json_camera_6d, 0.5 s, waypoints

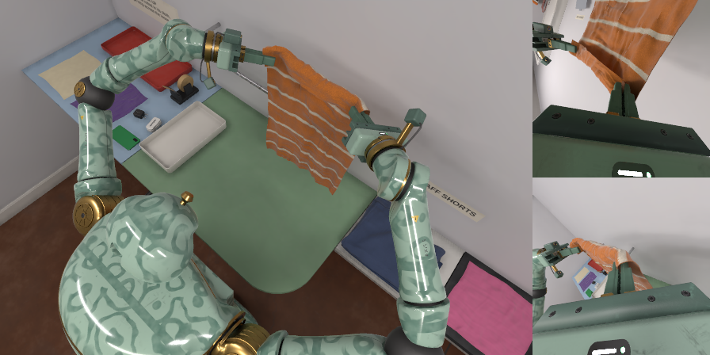R 194 -139 684, -18 -70 69, 95 6 30, 2. L 9 -282 762, 97 15 17, -2 -68 73, 2. Base. Camera 1129, -1 -51 -86
{"right": {"position": [0.194, -0.139, 0.684], "rotation": [0.252, -0.713, -0.654, 0.951, 0.058, 0.303], "gripper": 0.002}, "left": {"position": [0.009, -0.282, 0.762], "rotation": [-0.223, 0.716, 0.661, -0.019, -0.681, 0.732], "gripper": 0.002}, "base": [0.000, 0.000, 0.000]}

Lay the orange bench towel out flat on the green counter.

{"right": {"position": [0.281, -0.162, 0.836], "rotation": [0.254, -0.712, -0.654, 0.965, 0.146, 0.217], "gripper": 0.000}, "left": {"position": [0.094, -0.308, 0.914], "rotation": [-0.220, 0.722, 0.656, -0.141, -0.689, 0.711], "gripper": 0.000}, "base": [0.000, 0.000, 0.000]}
